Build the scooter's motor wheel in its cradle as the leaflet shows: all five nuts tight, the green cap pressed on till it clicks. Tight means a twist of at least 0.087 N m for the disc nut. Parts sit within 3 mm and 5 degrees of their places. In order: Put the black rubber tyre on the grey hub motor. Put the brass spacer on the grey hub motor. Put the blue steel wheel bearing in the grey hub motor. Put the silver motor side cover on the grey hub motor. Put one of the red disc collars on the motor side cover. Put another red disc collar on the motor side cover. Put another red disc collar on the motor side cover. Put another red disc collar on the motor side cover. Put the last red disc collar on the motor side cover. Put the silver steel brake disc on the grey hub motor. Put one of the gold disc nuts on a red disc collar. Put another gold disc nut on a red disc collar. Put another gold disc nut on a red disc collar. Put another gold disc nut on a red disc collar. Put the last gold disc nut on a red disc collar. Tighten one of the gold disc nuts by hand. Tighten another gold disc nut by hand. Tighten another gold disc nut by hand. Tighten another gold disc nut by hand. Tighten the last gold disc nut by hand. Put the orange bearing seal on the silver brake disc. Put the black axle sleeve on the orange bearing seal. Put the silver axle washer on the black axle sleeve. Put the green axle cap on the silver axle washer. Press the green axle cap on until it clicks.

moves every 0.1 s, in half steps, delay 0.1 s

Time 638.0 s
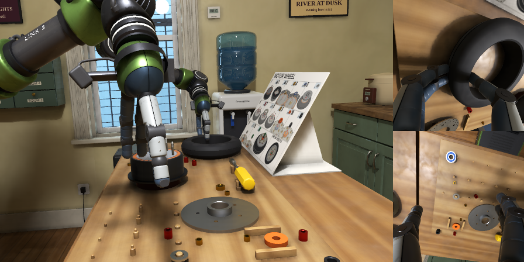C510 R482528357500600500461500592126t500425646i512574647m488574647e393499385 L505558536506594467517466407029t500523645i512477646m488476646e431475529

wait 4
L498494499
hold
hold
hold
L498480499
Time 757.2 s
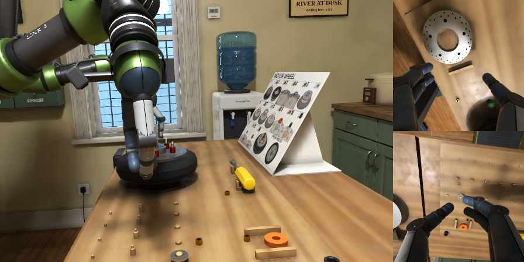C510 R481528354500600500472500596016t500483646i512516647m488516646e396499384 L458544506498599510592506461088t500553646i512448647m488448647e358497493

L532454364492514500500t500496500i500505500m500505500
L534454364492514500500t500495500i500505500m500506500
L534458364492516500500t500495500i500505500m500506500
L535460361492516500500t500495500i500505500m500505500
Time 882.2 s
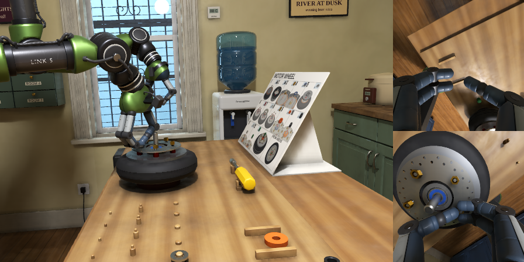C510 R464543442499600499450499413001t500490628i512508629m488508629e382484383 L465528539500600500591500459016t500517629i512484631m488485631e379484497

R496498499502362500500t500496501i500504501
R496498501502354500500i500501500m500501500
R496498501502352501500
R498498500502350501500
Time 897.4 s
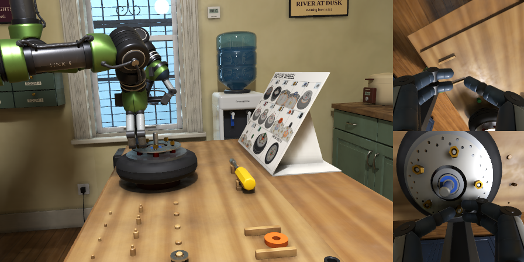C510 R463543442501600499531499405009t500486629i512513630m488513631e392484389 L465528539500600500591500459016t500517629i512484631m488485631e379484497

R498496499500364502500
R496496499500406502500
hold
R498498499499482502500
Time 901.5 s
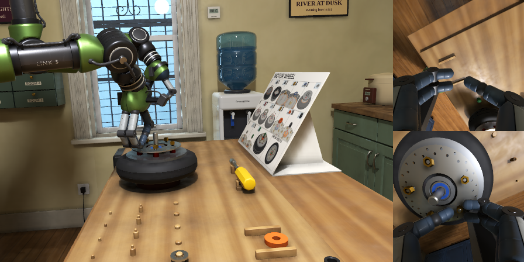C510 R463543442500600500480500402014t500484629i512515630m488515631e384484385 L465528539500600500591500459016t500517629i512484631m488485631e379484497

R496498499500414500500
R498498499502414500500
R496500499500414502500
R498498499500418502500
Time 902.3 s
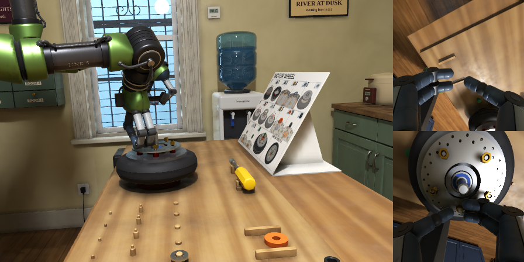C510 R463543442500600500556500417014t500484629i512515630m488515631e395484390 L465528539500600500591500459016t500517629i512484631m488485631e379484497

R494500493
hold
hold
hold
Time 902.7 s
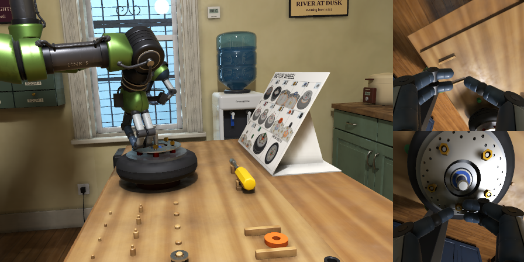C510 R462543441500600500557500418014t500484629i512515630m488515631e394484390 L465528539500600500591500459016t500517629i512484631m488485631e379484497

Rt500504500i500496500m500496500
Rt500505500i500495500m500495500
Rt500505500i500495500m500495500
Rt500505500i500495500m500495500
Rt500499500i500495500m500495500
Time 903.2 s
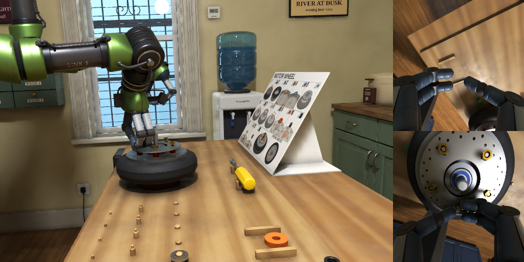C510 R462543441500600500557500418005t500488630i512511631m488510631e394484390 L465528539500600500591500459016t500517629i512484631m488485631e379484497

Rt500499500i500500499m500495500
Rt500505497i500497497m500498498
Rt500512493i500493495m500495496
Rt500514491i500490495m500494495
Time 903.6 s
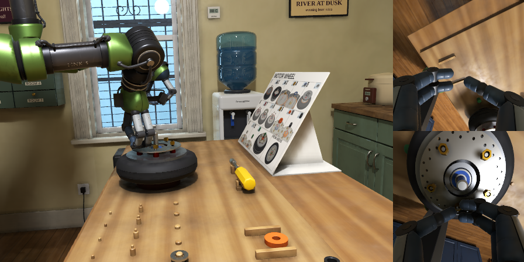C510 R462543441500600500557500418001t500490629i512510630m488505630e394484390 L465528539500600500591500459016t500517629i512484631m488485631e379484497

Rt500509494i500490495m500496497
Rt500507496i500489494
R500500498m500498499
Rt500508496i500488494m500497499
Rt500509495i500487493
Ri500487492m500497498
R500502498t500510494i500486492m500496498
R500506498t500511493i500485491
R500508498m500496497
R500512498t500512493i500484490m500496497
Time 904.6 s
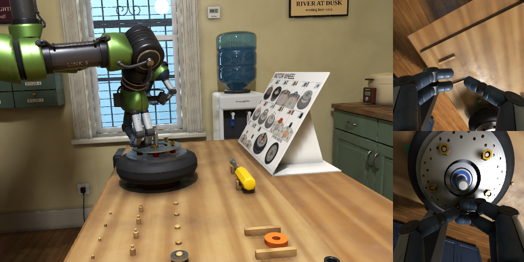C510 R462543441500600500557500418000t500493627i512511631m488501627e394484390 L465528539500600500591500459016t500517629i512484631m488485631e379484497

R500514498500514500500
R498514500500536500500
R498514500500558500500t500512493i500483490m500495497
R498512500500572502500t500514490i500484491
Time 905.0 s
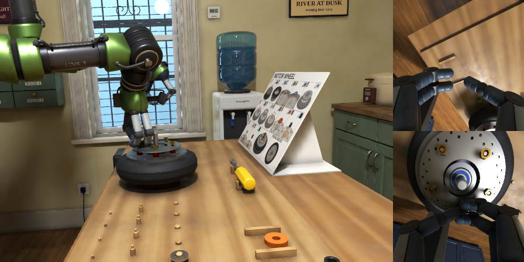C510 R462543441501600500548500412000t500493627i512511631m488500627e392484389 L465528539500600500591500459016t500517629i512484631m488485631e379484497

R498512500500576502500
R498512500500578502500
R500512500500578500500
R500512500500578500500
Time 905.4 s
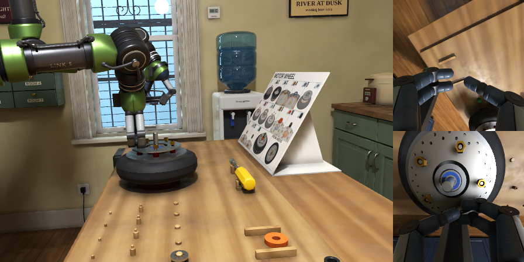C510 R462543442500600500508500400000t500494626i512512631m488500627e386484386 L465528539500600500591500459016t500517629i512484631m488485631e379484497

R500510500500566500500
R500510498500542502500
hold
hold
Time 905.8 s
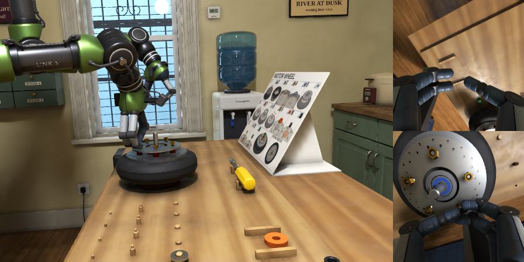C510 R462543443500600500476500403000t500494626i512512631m488500627e383484384 L465528539500600500591500459016t500517629i512484631m488485631e379484497

hold
R497510497500502500500
hold
hold
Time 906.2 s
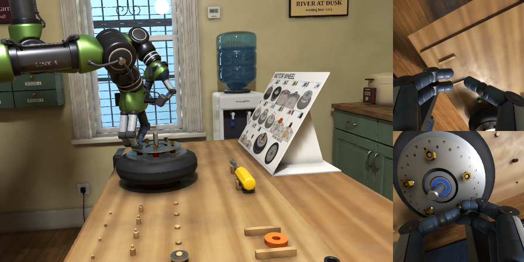C510 R462543443500600500474500403000t500494626i512512631m488500627e382484384 L465528539500600500591500459016t500517629i512484631m488485631e379484497

R499508496t500510494i500486493
R499504496t500504498i500495498m500499499
R499502496t500499500i500501500m500501500
R499500496t500498500i500502500m500502500
R497498497t500496500i500504500m500503500
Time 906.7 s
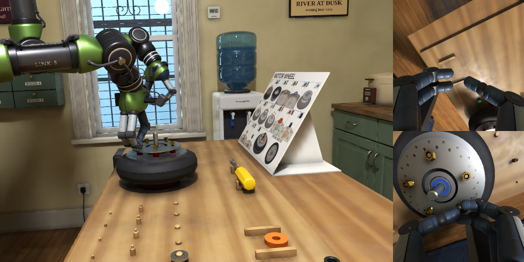C510 R462543442500600500474500404000t500493626i512512631m488501627e382484384 L465528539500600500591500459016t500517629i512484631m488485631e379484497

Rt500495500i500505500m500504500
Rt500493502i500503500m500510502
Rt500494503i500500499m500510503
R498498499i500499500m500508503
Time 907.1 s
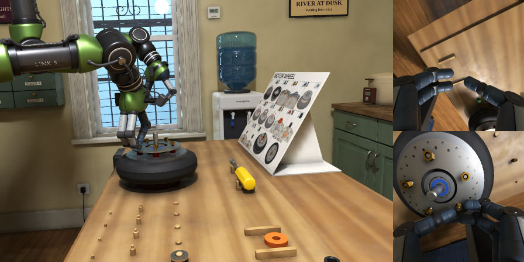C510 R462543442500600500473500404010t500486628i512516631m488510628e382484383 L465528539500600500591500459016t500517629i512484631m488485631e379484497

Rm500505502
hold
hold
R500498498500470500500
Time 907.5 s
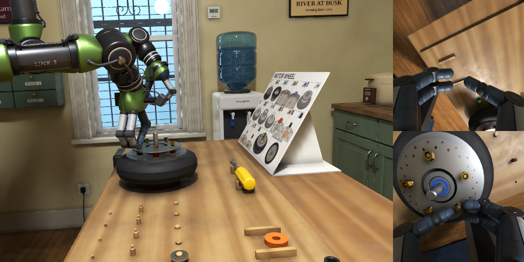C510 R462543442500600500474500404014t500484629i512515631m488514630e382484383 L465528539500600500591500459016t500517629i512484631m488485631e379484497

R499498496500440500500
R499498494500414500500
R499498496502406500500
R499500496500404502500
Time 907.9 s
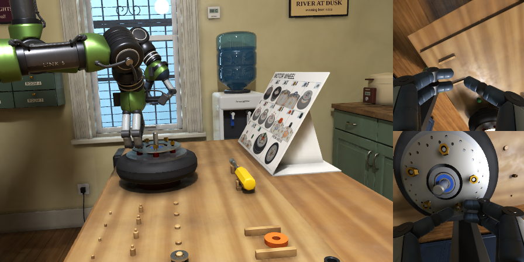C510 R462543441500600499512499401014t500484629i512515631m488514630e387484386 L465528539500600500591500459016t500517629i512484631m488485631e379484497

R501498496500404502500
R501498496500404502500
R501498496500410502500
R499498496500434500500
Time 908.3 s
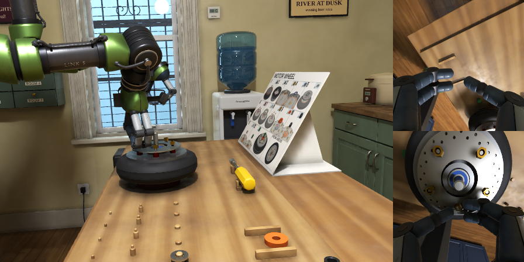C510 R463543441500600500561500421014t500484629i512515631m488514630e395484390 L465528539500600500591500459016t500517629i512484631m488485631e379484497

hold
R498500499500486500500
hold
hold
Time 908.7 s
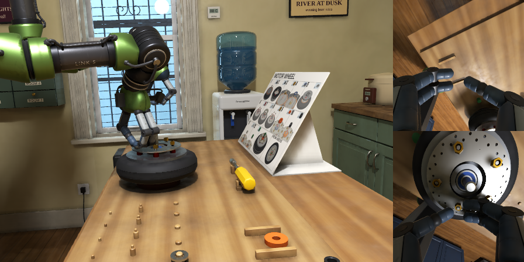C510 R463543441500600500573500432014t500484629i512515631m488514630e397484391 L465528539500600500591500459016t500517629i512484631m488485631e379484497

hold
Rt500503501i500496500m500496501
Rt500504501i500495500
Rt500505500i500495500m500495500
Rt500505500i500495500m500494500
Rt500505500i500495500m500495500
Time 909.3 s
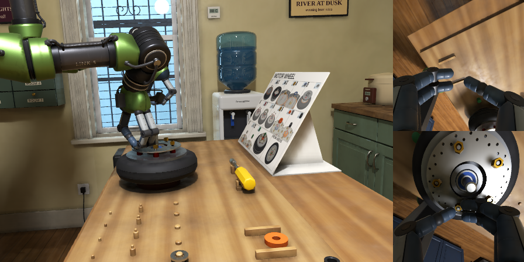C510 R463543441500600500573500432005t500488630i512511631m488510631e398484391 L465528539500600500591500459016t500517629i512484631m488485631e379484497

Rt500501500i500499500m500497500
Rt500506495i500494496m500497497
Rt500513490i500489493m500493494
Rt500516487i500485490m500490492
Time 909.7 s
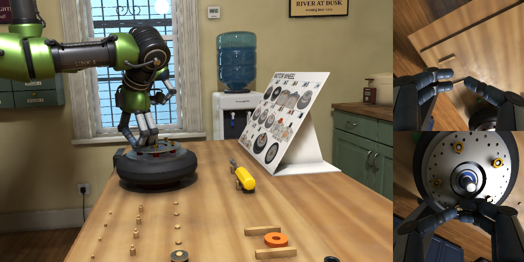C510 R463543441500600500573500432000t500491629i512510631m488505629e398483391 L465528539500600500591500459016t500517629i512484631m488485631e379484497

Rt500513491m500492495
Rt500513491i500483489m500494497
hold
Rm500495497
Rm500495497
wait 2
R500504498
R500508498
R500510498t500513492i500482488
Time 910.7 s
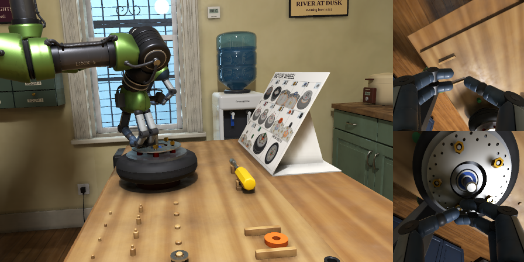C510 R463543441500600500573500432000t500493627i512511631m488500626e398483391 L465528539500600500591500459016t500517629i512484631m488485631e379484497

R500512498500514500500
R498512499500536500500
R498512499500558500500
R498512500500572502500
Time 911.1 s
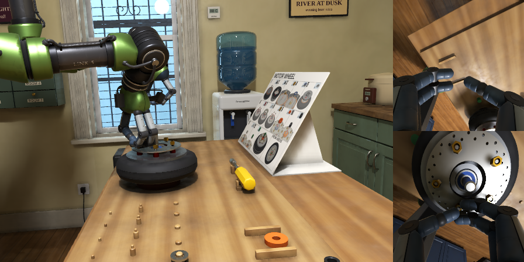C510 R462543441501600500566500424000t500493627i512511631m488499626e395484390 L465528539500600500591500459016t500517629i512484631m488485631e379484497

R498512500500576502500
R498512500500578502500t500512494i500481488
R498512500500578500500
R498512500500580500500
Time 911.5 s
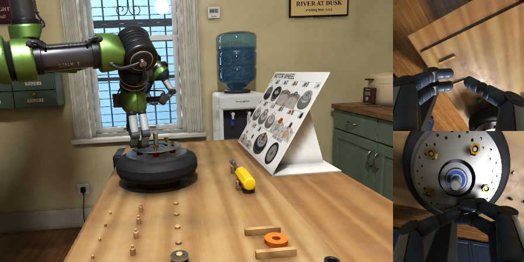C510 R462543442500600500530500404000t500493627i512511631m488499626e389484387 L465528539500600500591500459016t500517629i512484631m488485631e379484497

R498512500500566502500
R498510499500544502500
Ri500481487
hold
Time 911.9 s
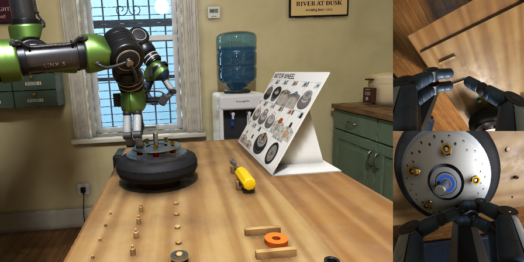C510 R462543442500600500496500400000t500493627i512511631m488499627e385484385 L465528539500600500591500459016t500517629i512484631m488485631e379484497

hold
hold
R497508497t500509495i500485490m500496497
R497506497t500503499i500494497m500499499
R497502497t500499500i500501500m500501500
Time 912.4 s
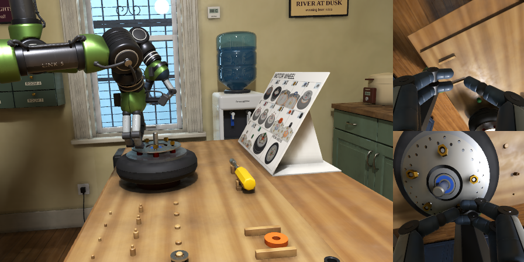C510 R462543442500600500495500400000t500493627i512511631m488500627e385484385 L465528539500600500591500459016t500517629i512484631m488485631e379484497

R497500497t500498500i500502500m500502500
R497498497t500496500i500504500m500503500
Rt500495500i500505500m500504500
Rt500492502i500503500m500511502
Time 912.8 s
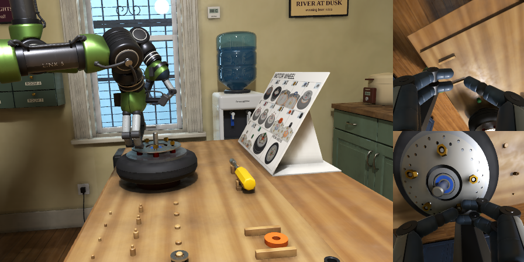C510 R462543442500600500494500400002t500489627i512514631m488503627e385484385 L465528539500600500591500459016t500517629i512484631m488485631e379484497

Rt500494502m500511503
R496498499t500497502
Rt500500501m500505502
hold
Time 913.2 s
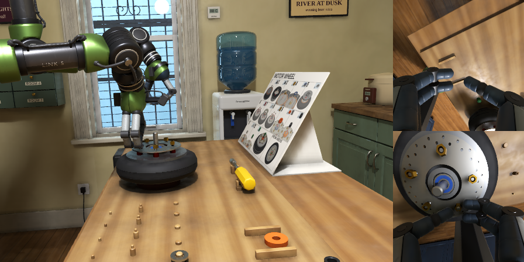C510 R462543442500600500494500400014t500484629i512515631m488514630e384484385 L465528539500600500591500459016t500517629i512484631m488485631e379484497

hold
R500500498500478500500
R499500496500456500500
R499498496500440500500
R499498496502438500500
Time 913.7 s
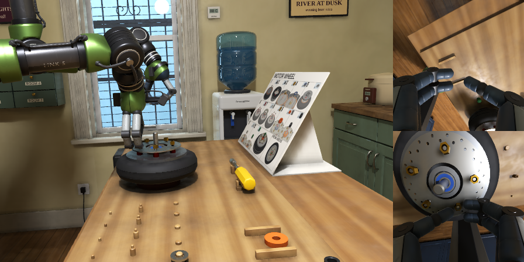C510 R462543442500600500508500400014t500484629i512515631m488515630e387484386 L465528539500600500591500459016t500517629i512484631m488485631e379484497

R499498496502454500500
R497500497500474500500
hold
hold
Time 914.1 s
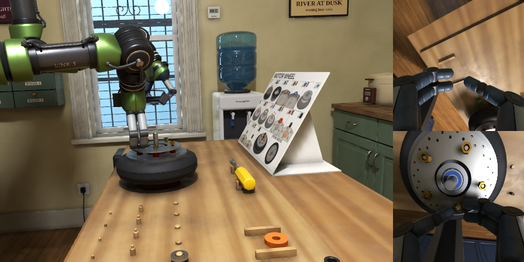C510 R462543441500600500532500405014t500484629i512515631m488515630e390484387 L465528539500600500591500459016t500517629i512484631m488485631e379484497

hold
hold
Rt500504500i500495499m500496500
hold
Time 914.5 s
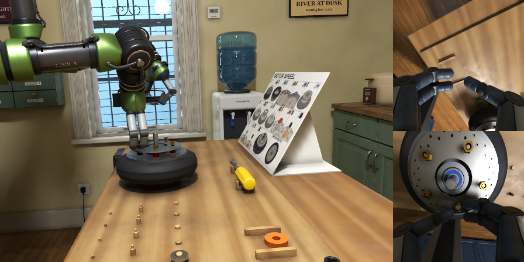C510 R462543441500600500532500405012t500485629i512515631m488514630e390484387 L465528539500600500591500459016t500517629i512484631m488485631e379484497

Rt500505500i500495499m500495500
Rt500505500i500495500m500495500
R498498499t500502500m500495500
Rt500499500i500501500m500495500
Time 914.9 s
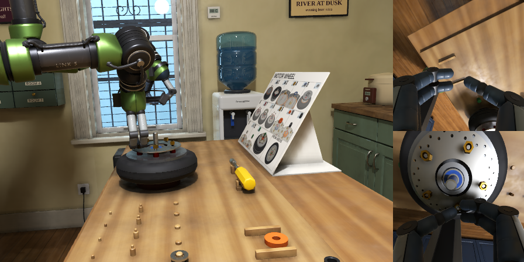C510 R462543441500600500532500405003t500489630i512510631m488508630e390484387 L465528539500600500591500459016t500517629i512484631m488485631e379484497

Rt500503498i500497498m500499499
Rt500510493i500492495m500495496
Rt500514491i500490494m500493495
Rt500510494m500494496
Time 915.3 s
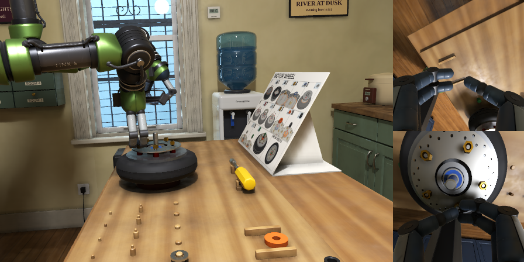C510 R462543441500600500532500405000t500492627i512510631m488503627e390484387 L465528539500600500591500459016t500517629i512484631m488485631e379484497

Ri500488494
Rt500510494i500487493m500497498
hold
R500502498t500511493i500486492m500496498
R500504498
R500508498
R500512498t500512492i500485491m500496497
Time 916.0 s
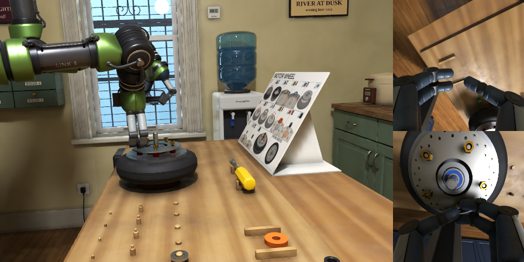C510 R462543441500600500532500405000t500493628i512511631m488501627e390484387 L465528539500600500591500459016t500517629i512484631m488485631e379484497

R500514498500514500500
R498512500500536500500t500513492i500484491m500495497
R498512500500558500500
R498512500500572502500i500482490m500495497
